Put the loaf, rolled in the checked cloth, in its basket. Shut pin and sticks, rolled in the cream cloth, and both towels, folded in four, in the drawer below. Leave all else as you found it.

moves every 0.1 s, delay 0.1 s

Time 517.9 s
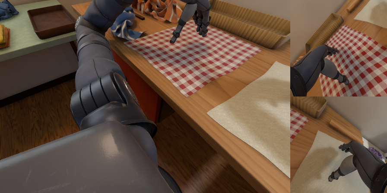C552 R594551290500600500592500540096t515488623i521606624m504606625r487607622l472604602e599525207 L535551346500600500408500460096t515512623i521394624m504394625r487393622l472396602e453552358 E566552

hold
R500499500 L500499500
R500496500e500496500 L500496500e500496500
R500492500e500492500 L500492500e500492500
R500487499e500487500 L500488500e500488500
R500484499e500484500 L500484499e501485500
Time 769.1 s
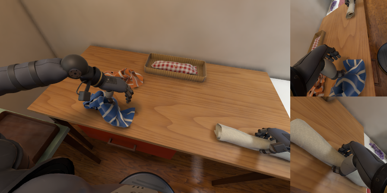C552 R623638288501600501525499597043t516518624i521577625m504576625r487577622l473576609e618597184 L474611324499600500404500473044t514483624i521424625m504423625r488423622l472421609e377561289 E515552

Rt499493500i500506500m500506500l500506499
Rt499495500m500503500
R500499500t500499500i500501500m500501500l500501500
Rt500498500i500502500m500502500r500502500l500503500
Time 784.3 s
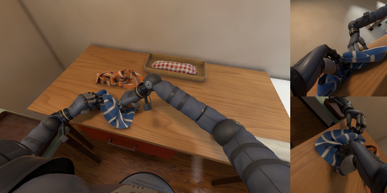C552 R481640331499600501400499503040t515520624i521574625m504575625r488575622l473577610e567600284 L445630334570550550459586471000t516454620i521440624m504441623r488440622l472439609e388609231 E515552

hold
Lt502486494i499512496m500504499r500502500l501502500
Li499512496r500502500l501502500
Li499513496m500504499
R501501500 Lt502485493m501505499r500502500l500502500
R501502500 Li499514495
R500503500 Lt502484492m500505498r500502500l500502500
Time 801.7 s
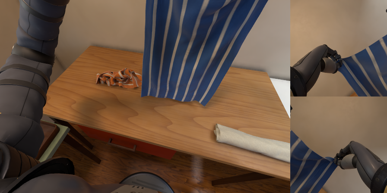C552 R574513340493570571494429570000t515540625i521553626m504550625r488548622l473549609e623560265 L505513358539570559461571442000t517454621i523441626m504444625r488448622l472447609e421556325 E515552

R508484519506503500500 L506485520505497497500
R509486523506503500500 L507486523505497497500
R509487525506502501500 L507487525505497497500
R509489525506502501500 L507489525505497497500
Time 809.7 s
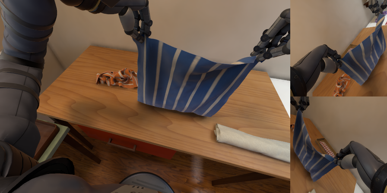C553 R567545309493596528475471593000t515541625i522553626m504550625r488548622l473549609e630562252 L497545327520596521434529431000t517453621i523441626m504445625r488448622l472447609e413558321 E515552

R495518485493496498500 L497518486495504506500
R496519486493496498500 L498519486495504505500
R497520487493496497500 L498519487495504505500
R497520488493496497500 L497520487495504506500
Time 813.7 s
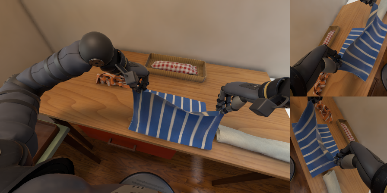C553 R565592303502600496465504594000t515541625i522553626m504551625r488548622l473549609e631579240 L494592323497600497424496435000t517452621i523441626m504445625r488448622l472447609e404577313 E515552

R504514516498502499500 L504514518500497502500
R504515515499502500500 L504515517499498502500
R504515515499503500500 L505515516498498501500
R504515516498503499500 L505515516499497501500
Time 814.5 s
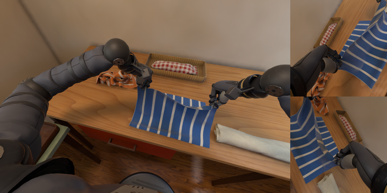C553 R568605316503599490472511595000t515541625i522553626m504551626r488548622l473549609e626585245 L498605338492599493430489429000t517452621i523441626m504445625r488448622l472447609e409582314 E515552

R504516515499503500500 L504516516499498501500
R504516515498502499500 L504516516499497501500
R503516514498502499500 L504516516499497501500
R503516515498502499500 L504516515498498502500
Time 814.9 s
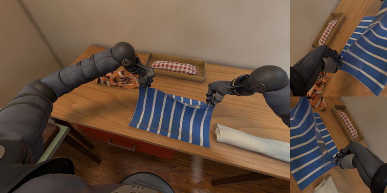C552 R570612322504599487476514596000t515541625i522553626m504551626r488548622l473549609e624588248 L500612345491599491433487427000t517452621i523441626m504445625r488448622l472447609e412585314 E515552

R503516515498502499500 L504516515498498502500
R504516515498502499500 L504516515499498501500
R504517514498503500500 L504517515499498501500
R504517514498503500500 L504517515498498502500
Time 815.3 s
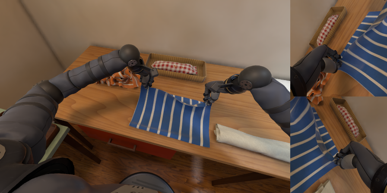C552 R571619329504599483479517596000t515541625i522553626m504551626r488548622l473549609e621590252 L501619351489599488435483426000t517452621i523441626m504445625r488448622l472447609e416587315 E515552

R503517514498502499500 L504517515498498502500
R504517514498502499500 L504517515498498502500
R503517514498502499500 L504518514498498501500
R503518513498502499500 L503517514499498501500
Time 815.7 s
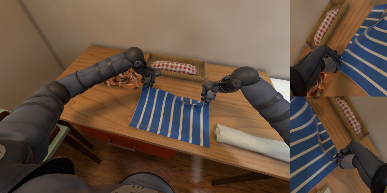C553 R573626335504598480483521596000t515541625i522553626m504551626r488548622l473549609e618593255 L503626358487598484438479424000t517452621i523441626m504445625r488448622l472447609e421589316 E515552

R502517512497502500500 L503517513499497502500
R503516510497503500500 L503516511498497502500
R502512508498503500500 L503513508498498501500
R502509505499502499500 L501509506499498501500
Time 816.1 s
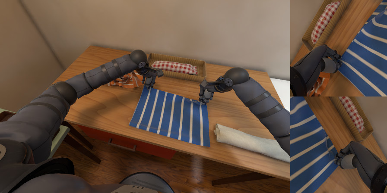C553 R574633339504597475486525596000t515541625i522553626m504551626r488548622l473549609e614594258 L504633363485597480441475423000t517452621i523441626m504445625r488448622l472447609e426590317 E515552

hold
R500501501
L500499500
hold
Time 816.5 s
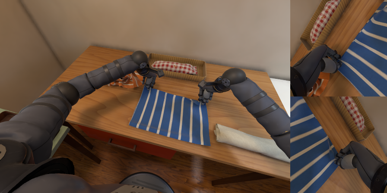C552 R574635340504597475487525596000t515541625i522553626m504551626r488548622l473549609e613595259 L505635364485597480443474422000t517452621i523441626m504445625r488448622l472447609e427591317 E515552

hold
R500501500t503529486i498482492 L500501501t501483492i497516494
R500502500t502520491i498487494m501495497r500502500l499502500 L500502501t500492497i498511496m500503499r500497500l500497500
R500501502t501500498i500502498m500507499r500508500l499511501 L500502501t498509501i499501498m500495500r500491500l498490500
R501500504t501498500i501501499m501504500l499506500 L501500502t498514503i500500499l500495499
R502500507t500488500i501509499m501512500r500513500l500510500 L501499504t498523503i499491499m500488500r500490499l500488500
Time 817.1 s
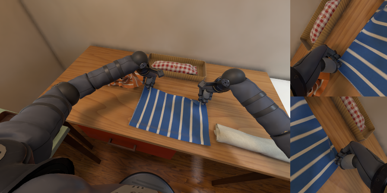C552 R574635341504597475487525596000t515542624i520555626m504552625r488550622l472553609e613595260 L505635364485597480443475422000t517453621i522440626m504443625r488445622l472443609e428591317 E515552

R503500510t500491501i501505500m500506501r500506500l501505499 L501497505t499513503i500495501m500495501r500495500l501494500
R503498515t500487500i500511500m500511500r500509499l500510500 L501495507t500512501i500490501m500491501r500490500l501489500
R504495518t500496500i500503500m500503500r500504500l500505500 L500491508t500503500i500497500m500497500r500495500l501495500
R504490518t500491500i500509500m500509500r500511500l500511500 L499486508t500507500i500492500m500492500r500491500l500491500
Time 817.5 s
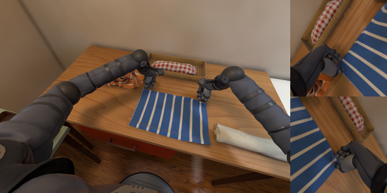C552 R576635345504597475487526596017t515531624i521563625m504563626r488561622l473563609e611594263 L505634366485597480443474422024t515473625i521434626m504434625r488435622l472432609e429590318 E515552

R503485515500500500500t500497500i500503500m500503500r500505500l500505500 L497481506t500501500i500499500m500499500r500498500l500498500
R498476509t500490500i500510500m500510500r500511500l500511500 L495478502t500508500i500492500m500492500r500492500l500492500e495488505
R493471505t500491500i500509500m500509500r500509500l500509500 L493479498
R493479502m500507500 L495486498
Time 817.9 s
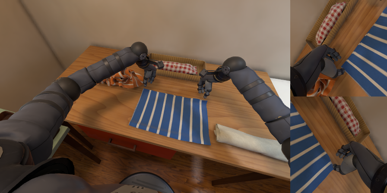C553 R576629351504597474487526596032t515523624i521570625m504571625r487571622l472573609e609591268 L504627369485597480443475422036t515478625i521428626m504428625r488427622l472425609e429586319 E515552

R497492500 Lr500498500
hold
hold
hold
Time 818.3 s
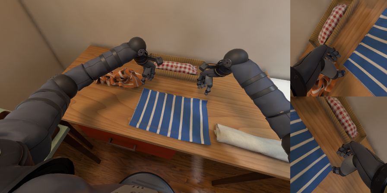C552 R575623352504597475487526596047t515516624i521578625m504578625r487578622l473580609e608589270 L503623368485597480443475422046t515484625i521422626m504422625r488422621l473420609e427585320 E515552

hold
R494498498501501500500 L499500499500502500500
R488497496i500499500 L500500499501504499500
R480495494502502500500 L500500498501506498500
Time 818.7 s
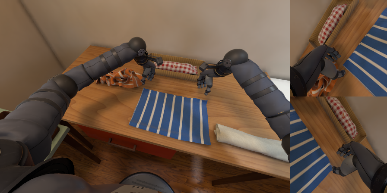C552 R574623352504597475488525596047t515516624i521578625m504578625r487578622l473580609e608589270 L503623368484597480442474423047t515484625i521422626m504422625r488422622l473420609e427585320 E515552

R473494492503503500500t500501500m500499500r500499500l500499500 L499500497502507498500
R468494490503503501500 L498500496502509498500
R467495489503503501500 L498501496502510497500l500499500
R467495488503504500500t500501500i500499500r500499500 L499501497502510497500
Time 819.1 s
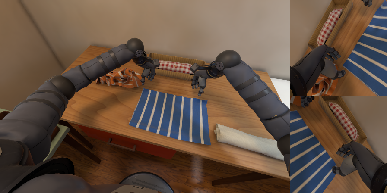C552 R563621349503598479491521597045t515516624i521577625m504577625r487578622l473579609e606591270 L502623367485598484433478429047t515484625i521422626m504422625r488422622l473420609e425585319 E515552

R467495488503504500500l500499500 L500501497502510497500
R467496488503503501500t500505500i500497500m500498500e491504505 L499501497502510497500
R468497488503503501500t500501500i500499500m500499500r500499500 L498502497502510498500
R468498487503503500500 L499502498503510498500
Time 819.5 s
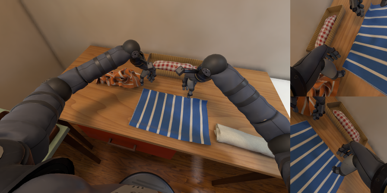C552 R549619344501599483496517599043t515518624i521576625m504576625r488577622l473579609e602594272 L502624366487599489423483439047t515484625i521422626m504422625r488422622l473419609e422586317 E515552

R468499487503504500500t500499500r500499500l500499500 L500502498502510497500t500501500i500499500r500499500
R468500486503504500500 L500501498501510497500
R468500486503504500500t500501500i500499500m500499500r500499500 L499501499501510497500
R467501485503504500500 L500501499501510497500
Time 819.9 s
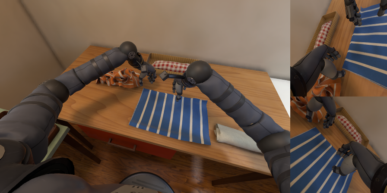C552 R536618338500599488502512599042t515518624i521575625m504576625r488576622l473578609e596596275 L502625366490599493414488451048t515484625i521422626m504422625r488421621l473419609e420587316 E515552

R466501484502504500500l500499500 L500502499501510498500m500499500
R466502483502504500500e479502509 L501502499501510498500
R467502483502504500500t500501500i500499500e484493513 L501502499501511498500
R467503483502504500500e486487516 L501503498500511497500
